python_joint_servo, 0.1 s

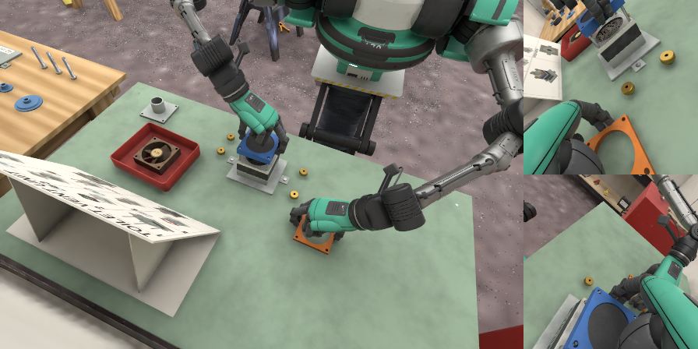R joints 81 74 -74 115 113 -64 -51, 424 -197 927, 2 1 -100, 9 100 2, 79, tips 15 0 125, 24 94 126, 7 94 125, -10 43 56, -22 42 51. L joints 82 22 -83 68 107 -62 -60, 548 -13 834, 1 -1 -100, 10 99 -1, 80, tips 15 1 124, 24 -94 125, 6 -95 125, -10 -40 66, -22 -39 60. Torso joints 223. Camera 878 -85 1421, -59 -13 -80, -30 95 7
right.servo_j([1.414, 1.298, -1.288, 2.016, 1.972, -1.123, -0.885])
right.gripper.move(0.079)
right.move_thumb(0.015, 0.000, 0.125)
right.move_index(0.024, 0.094, 0.126)
right.move_middle(0.007, 0.094, 0.125)
right.move_ring(-0.010, 0.043, 0.056)
right.move_little(-0.022, 0.042, 0.051)
left.servo_j([1.434, 0.391, -1.451, 1.193, 1.872, -1.087, -1.041])
left.gripper.move(0.080)
left.move_thumb(0.015, 0.001, 0.124)
left.move_index(0.024, -0.094, 0.125)
left.move_middle(0.006, -0.095, 0.125)
left.move_ring(-0.010, -0.040, 0.066)
left.move_little(-0.022, -0.039, 0.060)
torso.move(0.223)

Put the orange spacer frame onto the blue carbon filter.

right.servo_j([1.407, 1.297, -1.291, 2.019, 1.965, -1.115, -0.885])
right.gripper.move(0.064)
right.move_thumb(0.015, 0.022, 0.125)
right.move_index(0.023, 0.081, 0.126)
right.move_middle(0.006, 0.084, 0.125)
right.move_ring(-0.010, 0.044, 0.055)
left.servo_j([1.435, 0.389, -1.452, 1.189, 1.870, -1.089, -1.042])
left.gripper.move(0.066)
left.move_thumb(0.015, -0.006, 0.125)
left.move_index(0.023, -0.091, 0.126)
left.move_middle(0.006, -0.093, 0.125)
left.move_little(-0.021, -0.039, 0.059)
